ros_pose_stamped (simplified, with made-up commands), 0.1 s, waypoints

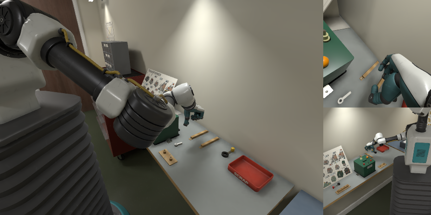R 391 -514 921, 0 1 -100, 93 -36 0, 25, tips 16 19 106, 17 74 108, 7 43 74, -10 41 65, -22 40 59. Base. Camera -262 -600 1333, 84 31 -44, 33 -94 -3
pose: {position: {x: 0.3910, y: -0.5140, z: 0.9211}, orientation: {x: -0.825, y: -0.565, z: -0.004, w: 0.003}}
gripper: {position: 0.0249}
thumb: {thumb_x: 0.0163, thumb_y: 0.0190, thumb_z: 0.1063}
index: {index_x: 0.0168, index_y: 0.0744, index_z: 0.1078}
middle: {middle_x: 0.0066, middle_y: 0.0434, middle_z: 0.0739}
ring: {ring_x: -0.0096, ring_y: 0.0411, ring_z: 0.0653}
little: {little_x: -0.0217, little_y: 0.0399, little_z: 0.0589}
base: {forward: 0.0000, left: 0.0000, turn_left: 0.000}

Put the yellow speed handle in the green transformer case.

pose: {position: {x: 0.3690, y: -0.5901, z: 0.8803}, orientation: {x: -0.939, y: -0.345, z: -0.003, w: 0.000}}
gripper: {position: 0.0252}
thumb: {thumb_x: 0.0159, thumb_y: 0.0193, thumb_z: 0.1070}
index: {index_x: 0.0167, index_y: 0.0738, index_z: 0.1078}
middle: {middle_x: 0.0066, middle_y: 0.0434, middle_z: 0.0740}
ring: {ring_x: -0.0096, ring_y: 0.0401, ring_z: 0.0656}
little: {little_x: -0.0216, little_y: 0.0390, little_z: 0.0595}
base: {forward: 0.0003, left: 0.0003, turn_left: 0.001}
